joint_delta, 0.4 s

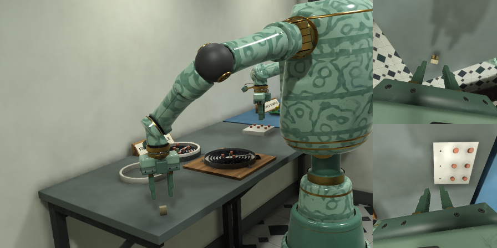R joints 34 67 -50 102 95 -94 50, 388 -405 95, -1 0 -100, 13 -99 0, 24. L joints 83 76 -118 93 100 -60 -9, 363 490 67, 1 0 -100, -71 -70 -1, 40. Torso joints 408. Base. Camera -312 1421 551, 51 -83 -23, -86 -51 -7

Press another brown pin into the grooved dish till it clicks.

R474504517390492567362500 B500500500
